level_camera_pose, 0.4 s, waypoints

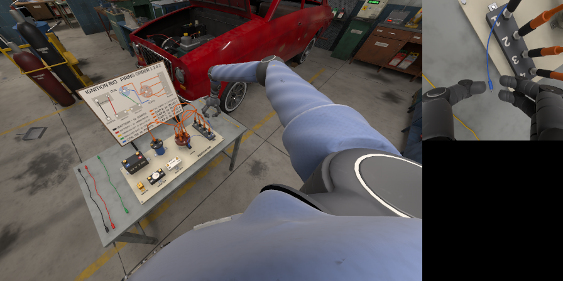R -7 811 880, -16 97 -17, -97 -18 -16, 22, tips 0 -23 158, 15 21 160, -15 22 160. Base. Camera 1722, 0 79 61, 100 0 0
R498703470484597483403482484022t500500500i500500500m500500500 B500500500

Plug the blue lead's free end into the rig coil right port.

R495710476486599493409484463022t500499501
